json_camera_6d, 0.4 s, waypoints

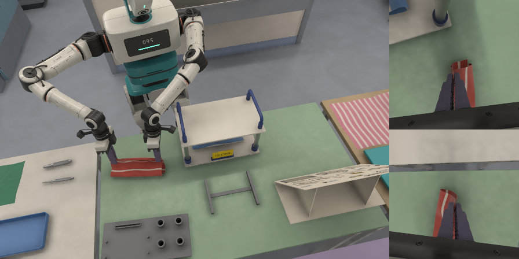R -375 146 1246, 9 72 69, -1 -69 72, 5. L -170 135 1241, 2 72 69, 2 69 -72, 4. Base. Camera 1142, -5 -58 -81
{"right": {"position": [-0.375, 0.146, 1.246], "rotation": [-0.996, 0.075, 0.053, -0.014, -0.689, 0.724], "gripper": 0.005}, "left": {"position": [-0.170, 0.135, 1.241], "rotation": [1.000, -0.029, -0.006, 0.016, 0.690, -0.724], "gripper": 0.004}, "base": [0.000, 0.000, 0.000]}

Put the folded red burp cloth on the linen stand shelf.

{"right": {"position": [-0.375, 0.148, 1.232], "rotation": [-0.996, 0.074, 0.049, -0.013, -0.673, 0.739], "gripper": 0.002}, "left": {"position": [-0.169, 0.138, 1.227], "rotation": [1.000, -0.026, -0.004, 0.015, 0.675, -0.738], "gripper": 0.001}, "base": [0.000, 0.000, 0.000]}
